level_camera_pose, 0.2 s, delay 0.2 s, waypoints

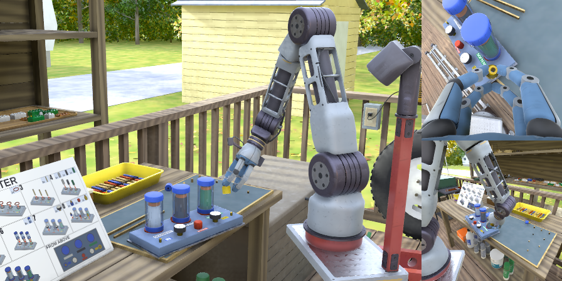R 74 548 1596, -50 79 -34, -19 28 94, 9, tips 19 -10 146, 18 15 146, -18 5 145, -18 -5 145. Base. Camera 670, 0 24 97, 100 -1 0
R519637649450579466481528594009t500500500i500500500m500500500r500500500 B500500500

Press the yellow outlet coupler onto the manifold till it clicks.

R521635639457580458435504576000t500511495i500481492m500485492r500515492
